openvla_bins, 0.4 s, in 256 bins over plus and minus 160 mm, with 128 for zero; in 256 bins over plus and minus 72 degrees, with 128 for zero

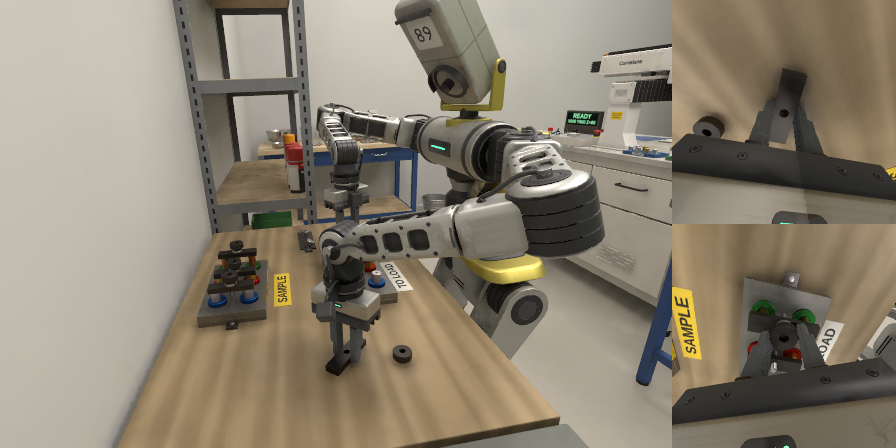R 32 20 947, 4 94 33, 82 -23 53, 33. L 19 225 636, 4 94 33, -83 -15 53, 26. Base. Camera 440, -4 -94 -33

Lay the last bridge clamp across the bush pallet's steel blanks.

128 128 128 127 110 122 100 128 128 128 128 128 128 3 128 128 128
